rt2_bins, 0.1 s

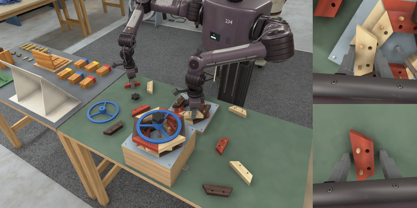R 472 -368 16, 0 0 -100, -44 -90 0, 52. L 461 104 61, 0 0 -100, -70 -71 0, 32. Base. Camera 1103 593 822, -49 -58 -65, -73 68 -5

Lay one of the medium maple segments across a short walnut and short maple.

0 128 128 128 128 128 128 136 128 128 126 128 128 128 204 128 128 128
